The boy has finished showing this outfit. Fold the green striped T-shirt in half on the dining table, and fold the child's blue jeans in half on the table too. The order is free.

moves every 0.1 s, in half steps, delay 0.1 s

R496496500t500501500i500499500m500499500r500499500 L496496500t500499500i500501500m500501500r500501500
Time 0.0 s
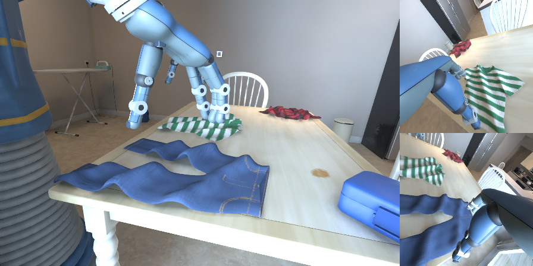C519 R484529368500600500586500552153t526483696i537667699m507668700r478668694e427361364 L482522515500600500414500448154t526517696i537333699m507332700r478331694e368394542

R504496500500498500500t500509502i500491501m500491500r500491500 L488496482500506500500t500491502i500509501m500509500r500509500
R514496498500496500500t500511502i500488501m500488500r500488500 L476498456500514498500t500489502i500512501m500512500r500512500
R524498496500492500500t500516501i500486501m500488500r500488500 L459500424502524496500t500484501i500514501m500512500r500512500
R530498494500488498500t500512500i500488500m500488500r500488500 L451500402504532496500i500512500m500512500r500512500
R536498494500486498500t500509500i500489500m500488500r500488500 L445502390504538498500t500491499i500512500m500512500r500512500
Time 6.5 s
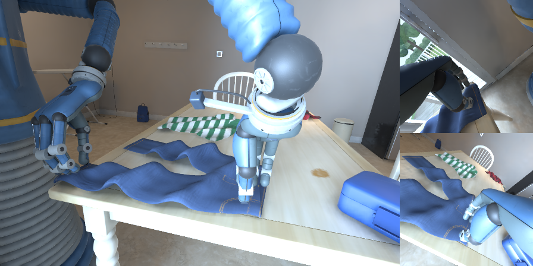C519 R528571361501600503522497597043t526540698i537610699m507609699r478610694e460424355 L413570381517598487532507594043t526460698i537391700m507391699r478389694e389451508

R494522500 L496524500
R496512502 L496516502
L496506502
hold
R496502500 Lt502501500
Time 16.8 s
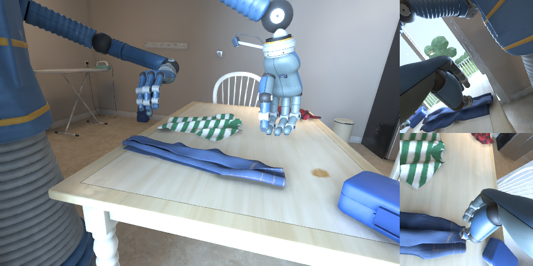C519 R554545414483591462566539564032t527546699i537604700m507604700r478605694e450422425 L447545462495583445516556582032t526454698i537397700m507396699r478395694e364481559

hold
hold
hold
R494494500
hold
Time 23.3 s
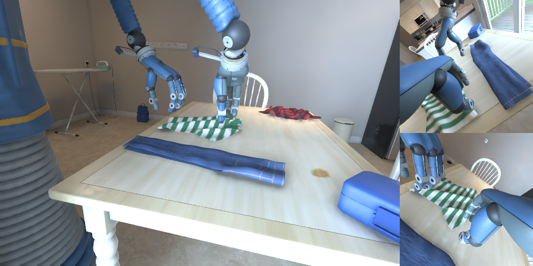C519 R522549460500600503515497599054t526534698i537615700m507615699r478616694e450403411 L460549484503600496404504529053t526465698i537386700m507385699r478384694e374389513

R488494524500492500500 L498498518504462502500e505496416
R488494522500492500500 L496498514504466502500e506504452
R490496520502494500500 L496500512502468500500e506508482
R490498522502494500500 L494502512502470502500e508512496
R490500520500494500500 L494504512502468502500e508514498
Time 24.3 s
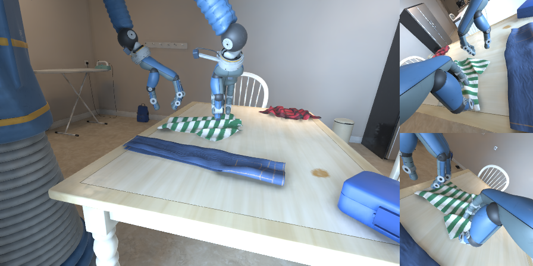C519 R518549470500600503503497600054t526534698i537615700m507615699r478616694e449406417 L460549494503600501405503469053t526465698i537386700m507385699r478384694e374388503

R488508524500490500500 L496512516500460500500e518534504
R488510522500492500500 L496514516500460502500e520540516
R488514522500492500500 L496516516500460502500e522546526
R488520522502492498500 L496524516500462502500e524556536
R488528522502494498500 L496530514500468500500e526564546
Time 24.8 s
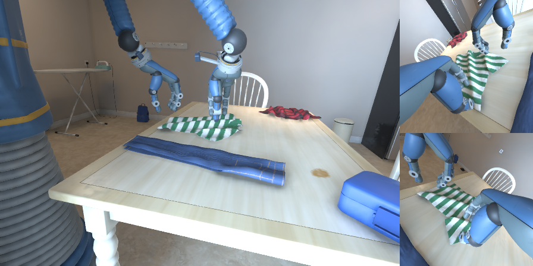C519 R516553476500600502495497600054t526534698i537615700m507615699r478616694e449411421 L460553498502600502421503439053t526465698i537386700m507385699r478384694e378395506

R490538518500496500500 L496542514500480500500e526574554
R494544512500498500500 L498546510e522574558
R496536506 L498538506e516562546
R496518502
L496502500
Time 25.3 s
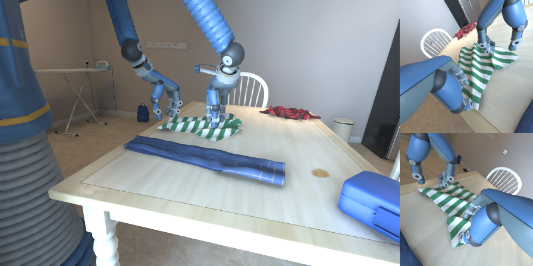C519 R515562478499600502493498600054t526534698i537615700m507615699r478616694e451419422 L460562500502600502427503432053t526465698i537386700m507385699r478384694e381407516

hold
hold
hold
hold
L500496500
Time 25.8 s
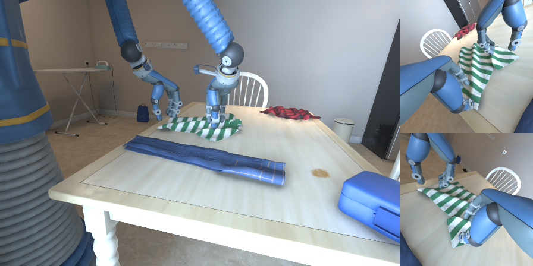C519 R515562478500600503493497600054t526534698i537615700m507615699r478616694e451419422 L460562500502600502427503432053t526465698i537386700m507385699r478384694e381407516

R498498500 L500496500
hold
hold
L498498502
hold
hold
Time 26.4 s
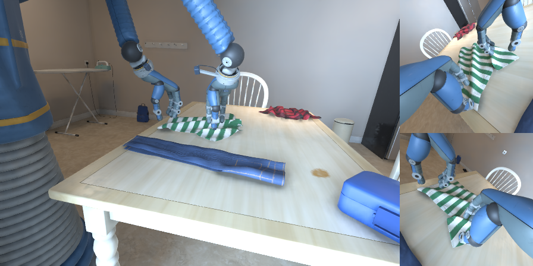C519 R515562478500600503493497600054t526534698i537615700m507615699r478616694e451419422 L461562500502600502427503432053t526465698i537386700m507385699r478384694e381407516

R496510500 L498510506e506532526
R494524502 L498524510e508552546
R494538502 L498538510e510572556
R494540502 L498542506e508574554
R496536498 L496538502e506566542
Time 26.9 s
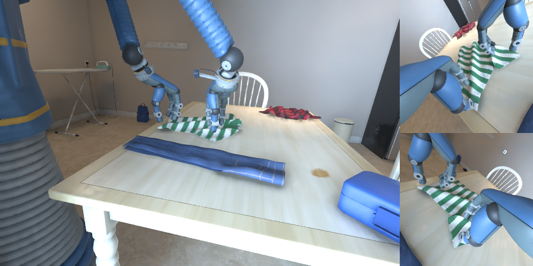C519 R515568479499600502493498600054t526534698i537615700m507615699r478616694e452424422 L461567502502600502427503432053t526465698i537386700m507385699r478384694e383416524

R496528498 L496530502e504558534
R496522498 L496524498e504552524
R496516500t500503500i500497500m500498500r500497500 L496518500t500499500i500501500r500504500e502546524
Rt501508499m500499500r500494500 L496510500t500492499i500504499m500502499r500507500
Rt501518497i500492498m500496499 Lt502484497i500509498m500504499r500506500
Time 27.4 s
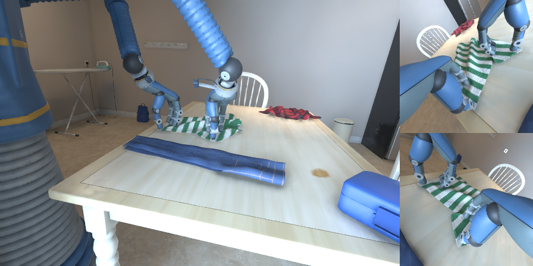C519 R515574479500600503493497600052t526535698i537613700m507614699r478614694e453429422 L461574501502600502426503432053t526464698i537386700m507385699r478386694e383425530

Rt502528494i500486497m500493498r500496500 Lt502475494i500514497m500507498
R498502500502500500500t503529492i500484496m500491498r500498500 Lt503472492i500516496m500508498
Rt502521494i499487497m500492498r500497500 Lt502479494i500513497m500507498r500502500
R496496498t501512496i499491498m500493499r500495500 L496496500500500498500t501487497i500509498m500506499r500504500
Rt500507499i500494499m500494500r500494500 Li500506499m500506500r500505500
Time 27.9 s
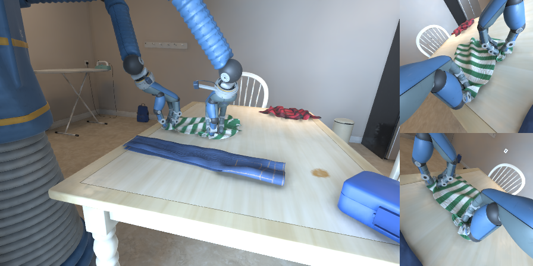C519 R515575479499600503493497600004t529570690i536595695m507604697r478608694e453430422 L461575502502600502427503432006t529432690i537405696m507395697r478392694e383425530

Rt500505499i500494499m500495500r500494500 Lt500494499i500507499m500505500r500505500
R498494500502500500500t500506499i500493499m500495500r500495500 Lt500493499i500508499m500505500r500505500
Rt500507498i500492498m500495499r500495500 Lt500491498i500510498m500505499r500505500
Rt501509498i500491498m500496500r500496500 L498498500502500498500t500490497i500511497m500506499r500505500
R496496500502500500500t501509497i500490498m500496500r500496500 Lt500489496i499512496m500506499r500504500
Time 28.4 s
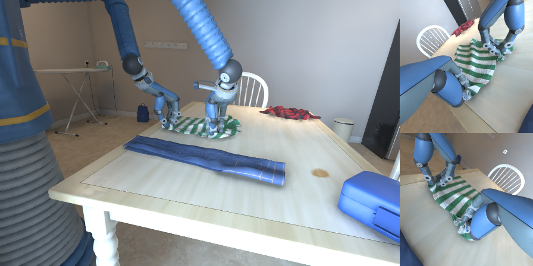C519 R515575479499600504493496600000t528573690i537591696m507595696r478599694e453430421 L461575502503600502427503432001t530431692i537405697m507401697r478400694e383425530

Rt501508498i500491498m500497500r500497500 Lt500488496i499513496m500506499r500503500
R496496498t502510497i499489497m500496500r500496500 L496498500m500506499r500503500
R498496498502500500500r500496500 L496498500502500498500i500514496
Rt502512496i499487496m500496500r500496500 L496498500t500486495i500515496m500506498r500502500
Rr500497500 Lm500507498r500502500
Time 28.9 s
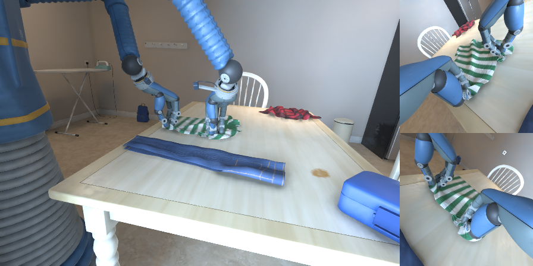C519 R515575478499600505493495600000t527574691i536591698m507590696r478593694e454430420 L461574502504600504427506432000t529431692i537405698m507404698r478405694e383425529

Rt502513495i500486495m500497499r500498500 Lt500485495i500516495r500502500
Ri500485495m501497499r500498500 L496496500t500484494m501507498r500502500
R496494502t503514495r500498500 Lr500502500
R496492500 L496494500t500483493i499517494m501508497
R496490500i499484495m500498500 L498492500
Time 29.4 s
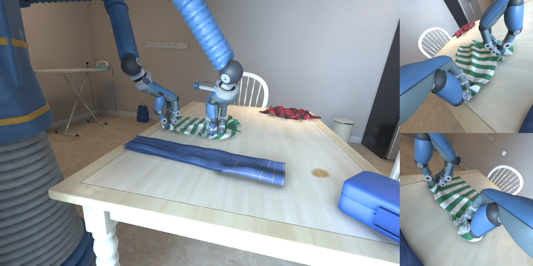C519 R515574479499600506493494600000t527575692i537591699m508587696r478590694e454430420 L461574502505600504427506432000t530431693i537405699m507405699r478408694e383425529

R496488500t503514494r500499500 L498490500r500501500
Rt503515494i499483494m500497499r500498500 L498490500
R498490500i499483494m500497499 Li500518494
R498492500 L496492500
R498492500t503516493i499482493r500499500 L498492500
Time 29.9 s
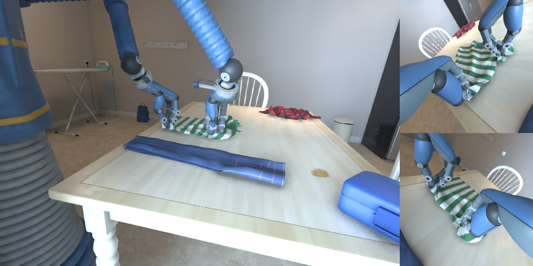C519 R515573479499600506493494600000t527575693i537591699m508585696r478588694e453428420 L461573502504600504427506432000t530431693i537406699m507406698r478409694e383424529

R496492500t503517493m500498499 L498492500t500482493r500501500
R496492500r500499500 L498492502
R496490500 L496492502m500508497
R496480500 L496480502
R496466498 L496468500t500482493i499519493
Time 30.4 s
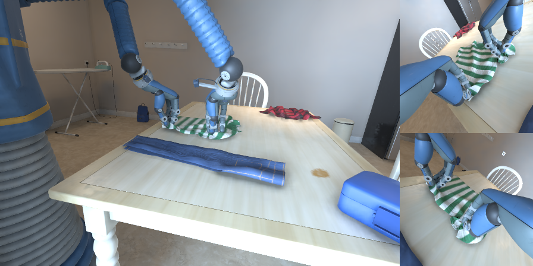C519 R515572479499600506493494600000t527575693i536591699m508585696r478587694e453427420 L461571502504600504427506432000t530431694i537405700m507406699r478410694e383423529

R496452498m500497499 L498454500
R498444500 L496448500
R498446500t500489505i501498500m500503503r500496500 L498448500t500481493
R498454500t500491505i501497501m500501503r500498500e498490496 L498454500
R498472500500500500500i500496500m500500502e502506498 L498470500r500501500
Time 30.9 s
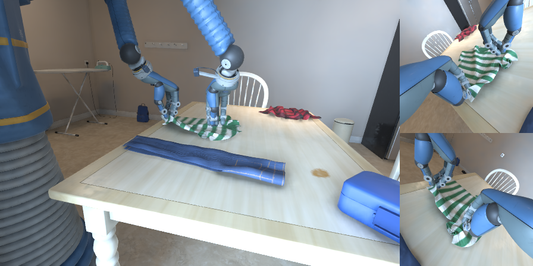C519 R515561479500600506493494600000t527568697i537590700m507587699r478584694e451418420 L461561502505600504427506432000t530430694i537405700m507406699r478410694e381414530

R498486500i500495500m500497501 Li499520493
Rt501506498i500495498m500498499 Lt500481492m501509496
Rt502519493i500489496m500495498
Rt503525490i499486494m500494496
Rt502517494i499490496m500497498
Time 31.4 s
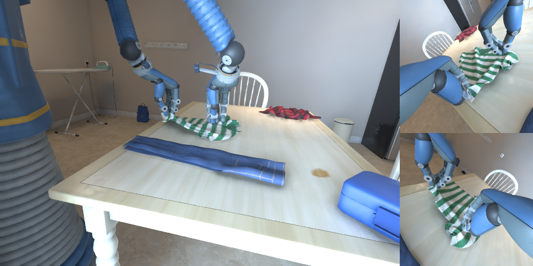C519 R515560479499600506493494600000t526570696i537586699m507582697r478584694e451417420 L461560502504600504427506432000t530430694i537405700m508406699r478411694e380413530

Rt501508497i499494498m500499500
R496496500t500502499i500498499m500502501
R498496500500502500500t500497500i500501500m500505502r499504500
R500496500500506500500t500483501i501514501m500514501r499516501
R500496500498508500500t501479501i500522502m500519501r500522501
R500496500498510500500t500469501i500525501m500524500r501525500
R502498500498512498500i500517499
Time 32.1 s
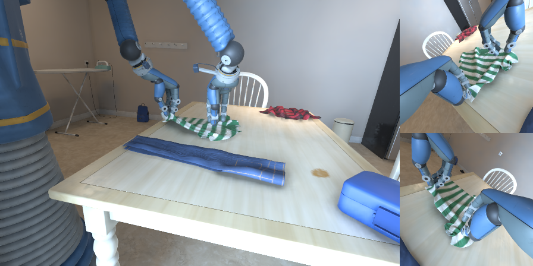C519 R515560479499600505497495600032t526547698i537608701m507603699r478606695e451416420 L461560502504600504427506432000t530430694i537405700m508406699r478411694e380413530

R504500500498514498500i500508499m500512500r500509499
R502500500498514500500t500496500
R502500500498514500500
R502500500498512498500t501501500i499499500r500501500
R500502498498512498500
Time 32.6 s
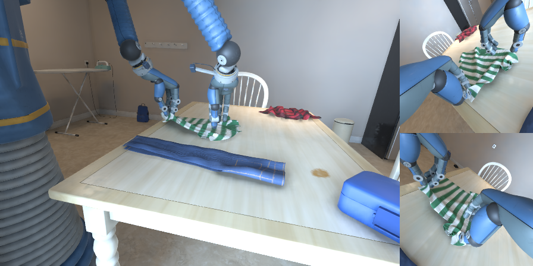C519 R517561478500600504509496600055t526534698i537616700m507615699r478615694e450414421 L461560502504600504427506432000t530430694i537405700m508406699r478411694e380413530

R498502500498510500500i500499500
R500502500498508500500
R500502500500508500500
R502502498500506498500
R500502498500504498500
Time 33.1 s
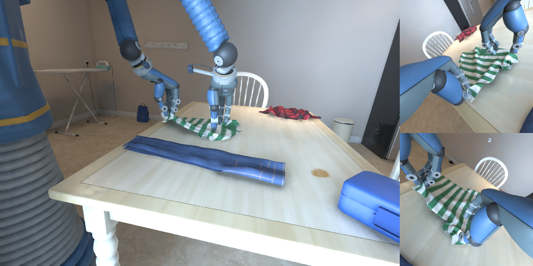C519 R517562478500600503516497599054t527535698i537615700m507615699r478616694e450414421 L461560502504600504427506432000t530430694i537405700m508406699r478411694e380413530

R498498500
hold
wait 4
R496496498
hold
hold
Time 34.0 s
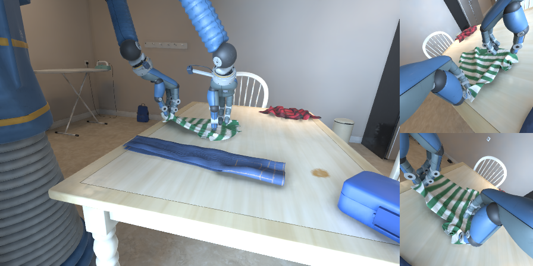C519 R518563478501600503516497599054t527535698i537615700m507615699r478616694e450414421 L461560502504600504427506432000t530430694i537405700m508406699r478411694e380413530

hold
R496516500
R496536500
R496550500
R498546502
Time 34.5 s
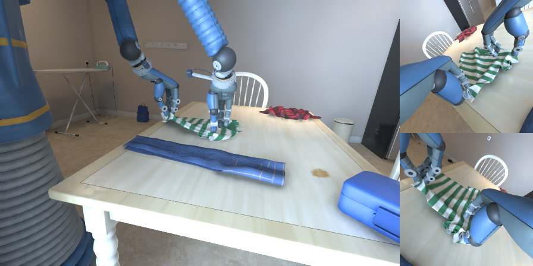C519 R517568478500600502516498599054t527535698i537615700m507615699r478616694e451419421 L461560502504600504427506432000t530430694i537405700m508406699r478411694e380413530

R498536500e512554498
R496526500t500503500i500497500m500497500r500497500
R496512498t500506499i500495499m500498499r500493500
Rt500499500i500496500m500497500r500497500
Rt500506499i500495499r500495500
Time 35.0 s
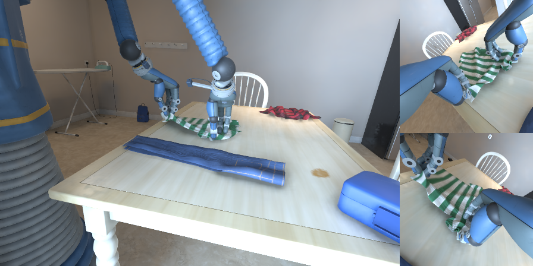C519 R518574478501600502516498599048t527538697i537611699m507613699r478611694e452424421 L461559502505600504427506432000t530430694i537405700m508406699r478411694e380413530

Rt501517497i500490498m500495499
R496502498502502500500t503530493i499484496m500492498r500496500
R496502500t503529492i499485496m500491497r500497500
Rt502520494i500488497m500492498r500495500
R496496498502500500500i500492498m500493499r500495500
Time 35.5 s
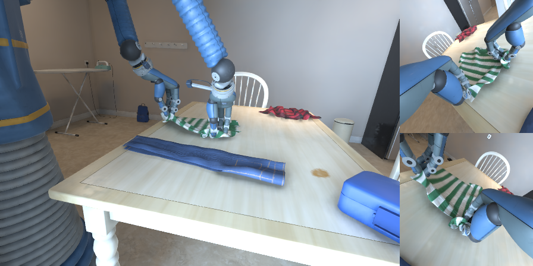C519 R518575478501600503517497598005t529567690i536594696m507602696r478606694e453424420 L461560502504600504427506432000t530430694i537405700m508406699r478411694e380413530

Rt500506499i500493499m500494500r500495500
Rt500508498i500492498m500495500r500495500
R496496500502500498500t500509498i500490498m500496500r500495500
Rt500510497i500489497m500496499r500495500
Rt500511497i499488497m500496500r500496500
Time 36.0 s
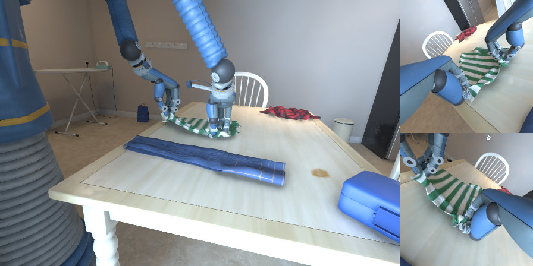C519 R517575478501600504517496598000t529568692i537593697m507595696r478597694e453424419 L461559502504600504427506432000t530430694i537405700m508406699r478411694e380413530

R498496500502500500500t500512496i499487496m500496499r500496500
Rt500513496i499486496m500496500
R498498498502500500500t500514495i500485495m501496499r500497500
Rm501496500r500497500
Rt501515494i500484495m500496499r500497500
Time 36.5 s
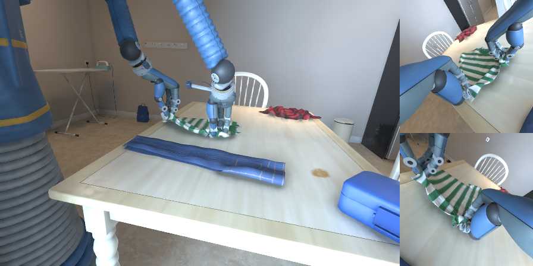C519 R517575478501600505517494598000t529569693i537593698m508592697r478592694e454424418 L461560502504600504427506432000t530430694i537405700m508406699r478411694e380413530

Rm500496499
Rt501516494i499483495m500496499
Rm500496499r500499500
Rt501517494i500483494m500495499r500498500
R496498498t501519493i500482494
R496496498m501495498r500498500
R496494498r500498500
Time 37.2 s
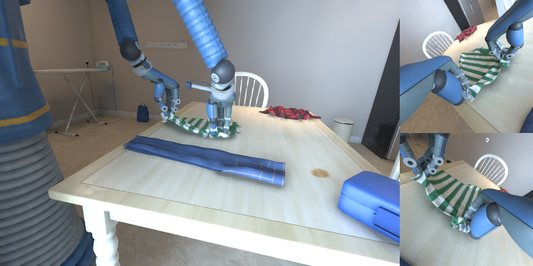C519 R517574478501600506517494598000t529568694i537592699m507589697r478589694e454424418 L461560502504600504427506432000t530430694i537405700m508406699r478411694e380413530

R496492500t501520492i499481493m500495498
R498490500
R498490500r500499500
R498490500i499480493m501495498
R496492500
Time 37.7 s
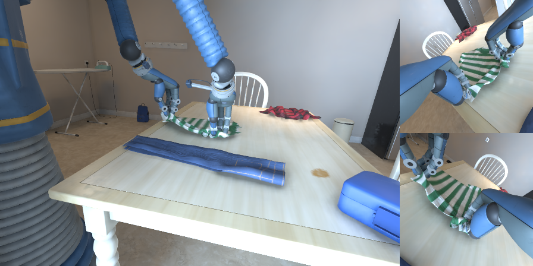C519 R517573478501600505517495598000t529568694i537592700m507588697r478587694e453423418 L461560502504600504427506432000t530430694i537405700m508406699r478411694e380413530

R496492500r500499500
R496492500t501521492m500495498
R496492500
R496490500
R498480500t501521491i499479492r500499500
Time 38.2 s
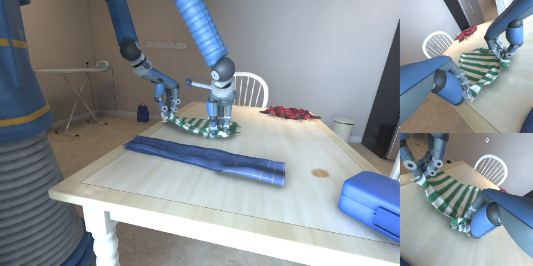C519 R517572478501600505517495598000t529568695i537592700m507587698r478586694e453422418 L461560502504600504427506432000t530430694i537405700m508406699r478411694e380413530

R498466500m501494498
R496452500
R496446500t501522491
R498446500
R498454500
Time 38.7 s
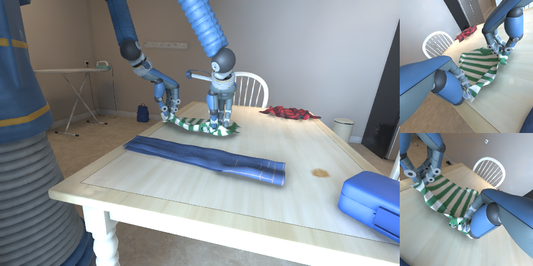C519 R517563478501600506517494598000t529568695i537592700m508587698r478585694e451414418 L461559502504600504427506432000t530430694i537405700m508406699r478411694e380413530

R498470500e500502504
hold
hold
hold
hold
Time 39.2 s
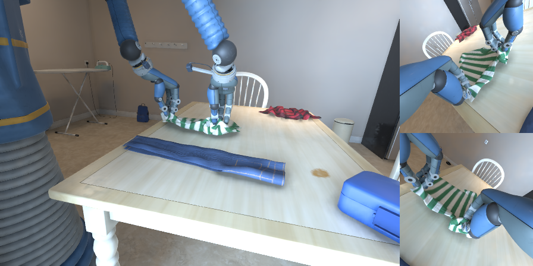C519 R518560478501600505517495598000t529568695i537592700m508587698r478585694e451412418 L461560502504600504427506432000t530430694i537405700m508406699r478411694e380413530

hold
hold
hold
L496494500
hold
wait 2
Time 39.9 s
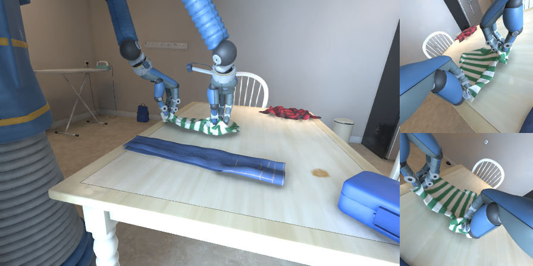C519 R518560478501600505517495598000t529568695i537592700m508587698r478585694e451412418 L461559502504600504427506432000t530430694i537405700m508406699r478411694e380413530

R496486476 L496494476
R494476452 L496492450
R495464428 L493488426e514532482
R495458422 L493484420e516540482
R495454426 L493486424e514544490
R495454436 L495484432e512544496
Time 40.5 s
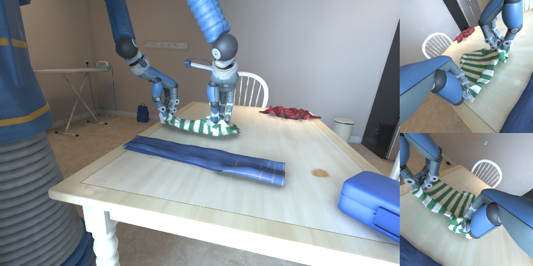C519 R517554465502600506517494598000t529568695i537592700m508587698r478585694e451403408 L460557488505600504427506432000t530430694i537405700m508406699r478411694e382416525

R496456448 L496486446e510540498
R496464460 L496488460
R496476478 L496492478
R496488490
L498496500
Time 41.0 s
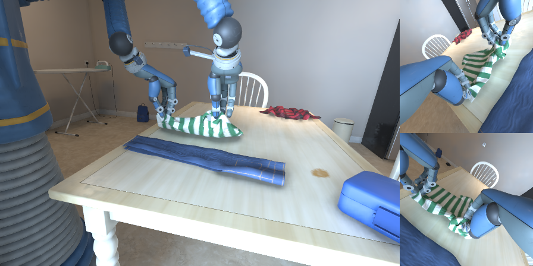C519 R517546455501600506517494598000t529568695i537592700m508587698r478585694e449397404 L460555478504600505427506432000t530430694i537405700m508406699r478411694e384420524

hold
hold
hold
hold
hold
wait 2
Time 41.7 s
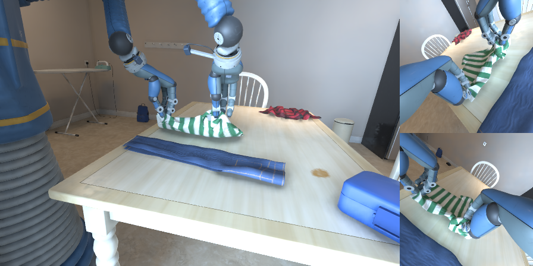C519 R517546455501600505517495598000t529568695i537592700m508587698r478585694e449397405 L460555478504600504427506432000t530430694i537405700m508406699r478411694e384420524

hold
R508484528 L498494518
R518470558 L498494534498498500500
R527460584504502496500 L500492552494486504500
R527460590508502492500 L502494558488472508500
R523468582512504490500e506522512 L504496556486462510500
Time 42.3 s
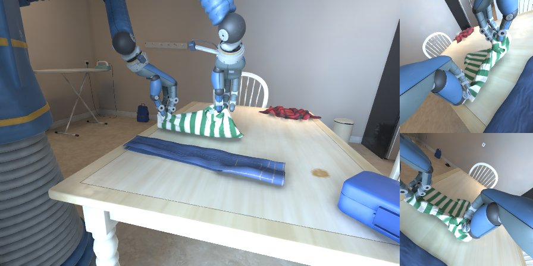C519 R521541468502600507518492598000t529568695i537592700m508587698r478585694e447398412 L460555486502600501432502426000t530430694i537405700m508406699r478411694e382420530

R521476572514504490500 L504500548486460512500
R517490562514506490500 L502502542486460512500r500501500
R512502558514506490500 L502504540486460512500
R508514556514506490500 L502508542486460510500
R506520556516504490500 L502510540486462510500
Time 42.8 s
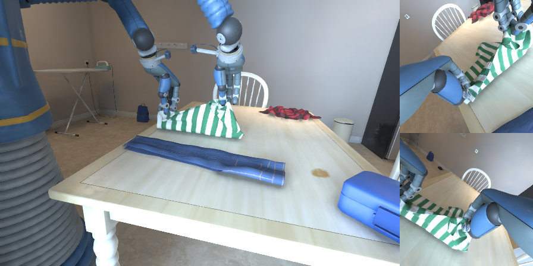C519 R526540484509598516520482596000t529568695i537592700m508587698r478585694e449401412 L461556495494599488461486409000t530431694i537405700m508406699r478412694e381426536

R504530552516504490500 L500512540486460510500
R504536550516506488500 L500512538486460510500
R504540550514506488500 L500514538486460510500
R504542552514506490500 L500516538486462510500i499520493
R502544556514504490500e524588504 L500518540486462510500
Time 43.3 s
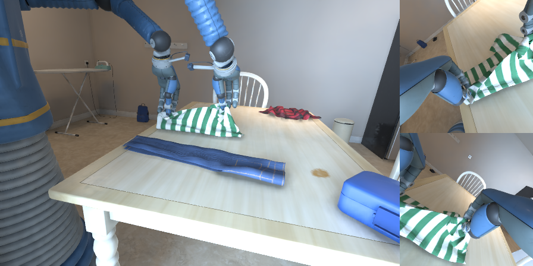C519 R528549497517595526522471593000t529568695i537592700m508587698r478585694e453412411 L462559503492596473494473404000t530431694i537405700m508406699r478412694e381434540

R502548558516504490500 L500520542486462510500
R504552562516506490500 L502522544486460510500
R505556568514506490500 L500526546486462510500i499520493
R505558572512504492500 L500526546490470508500
R505556570508502492500 L500524544494482504500
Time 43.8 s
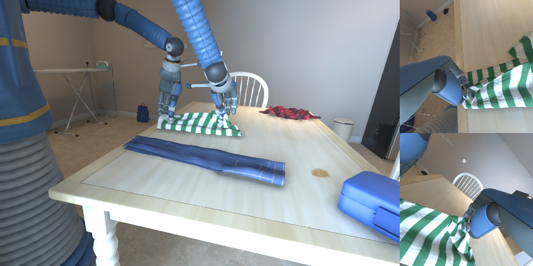C519 R530562513523591534523461589000t529568695i537592700m508587698r478585694e456431415 L464565513493591460525463411000t530431694i537406700m508406699r478412694e380445543

R504546558 L500520536t500480492
R502534544 L500514526498498500500m500509497
R500516524t500513495i500485494m500498498r500503500 L498506514t499488496i499514495m500506498r500498500
Rt498496501i500497498m500506501r500509500 Lt498504501i499504498m500500499r500493500
Rt497485503i500505499m499510501r500511500 Lt497515503i500497499m500496500r500490500
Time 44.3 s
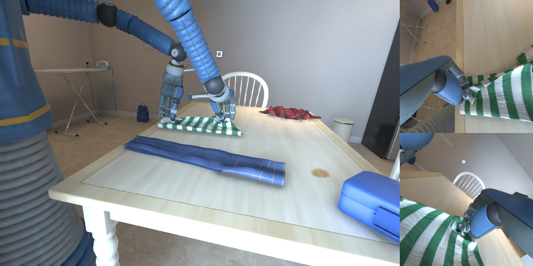C519 R531569523525590536522459588000t529568695i537592700m508588698r478588694e454442421 L464569519494590457529461413000t529433695i537406700m507406699r478409694e379449544

Rt497483504i499506500m499510502r500510500 Lt497517503i500496500m500495500
Rt498485503i500508501 Lt498515503i500494501
Rt499493501i500503501 Lt499506501i500498501
Lt500501500
R498494502i500499500 L494494504t500498500
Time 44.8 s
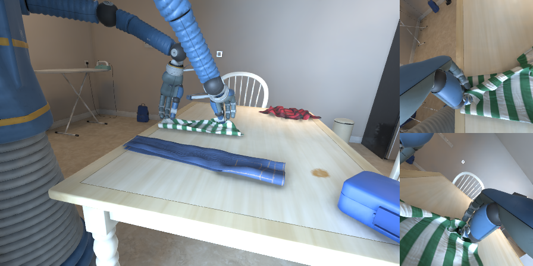C519 R532569523526590536522458588021t526551698i537599700m507598700r478598694e454443421 L464569518494591458529461412022t526449698i537402700m507402699r478401694e379449544

R504484522t500499500 L486486522t500499500m500501500
R510470538 L478472538
R504446528 L484448530
R492430496t500501500 L496432502
R480434456t500502500 L514436462
